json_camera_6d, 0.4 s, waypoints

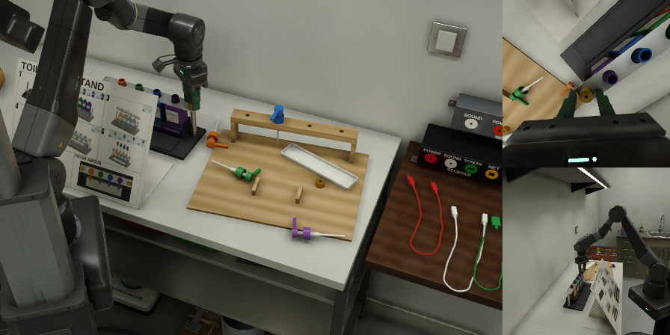R -164 -183 1849, -1 74 68, -52 -58 63, 37. Base. Camera 2095, 1 -74 -67
{"arm": {"position": [-0.164, -0.183, 1.849], "rotation": [-0.852, 0.347, -0.391, -0.523, -0.579, 0.625], "gripper": 0.037}, "base": [0.000, 0.000, 0.000]}

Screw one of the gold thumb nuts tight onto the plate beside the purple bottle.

{"arm": {"position": [-0.163, -0.183, 1.849], "rotation": [-0.699, 0.476, -0.533, -0.715, -0.477, 0.512], "gripper": 0.021}, "base": [0.000, 0.000, -0.001]}
